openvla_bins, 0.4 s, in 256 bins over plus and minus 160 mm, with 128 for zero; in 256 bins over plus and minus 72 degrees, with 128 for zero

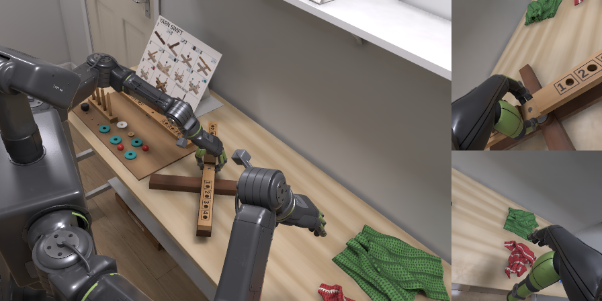R 126 169 808, -9 73 67, 89 -24 39, 96, tips 15 -12 123, 21 106 124, 4 106 125, -13 107 122, -28 104 102. L -55 55 1292, -10 75 66, -99 -9 -5, 32, tips 15 -24 124, 24 -71 125, 7 -71 125, -10 -43 56, -22 -42 51. Base. Camera 1023, 9 -73 -67

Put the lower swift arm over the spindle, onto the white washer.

128 128 128 128 128 128 255 128 128 128 128 128 128 128 128 128 128 128 128 128 128 128 127 133 133 128 128 128 45 129 127 128 128 128 128 128 128 128 128 128 128 128 128 128 128 128 128
